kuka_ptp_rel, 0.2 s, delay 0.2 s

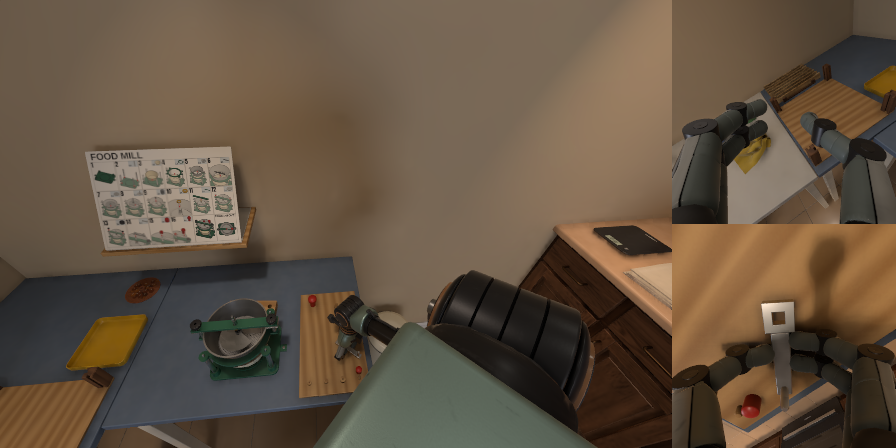R joints -9 21 79 22 -70 80, 340 -386 7, 0 -1 -100, 10 -100 1, 12, tips 0 -17 128, 12 12 130, -12 12 130. L joints -17 11 128 -31 -52 108, 507 367 364, 84 43 -34, 29 -87 -39, 32, tips 0 25 145, 12 -24 147, -12 -24 147. Torso joints 925. Base. Head -48 40. Camera 108 -64 896, 51 -57 -64, -75 -66 0

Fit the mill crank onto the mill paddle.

R: PTP_REL {A1 -1.13, A2 0.95, A3 6.93, A4 0.45, A5 -5.15, A6 0.00}
R: GRIP(0.0)
L: PTP_REL {A1 0.02, A2 0.08, A3 -0.05, A4 0.04, A5 0.00, A6 0.07}
L: GRIP(32.8)
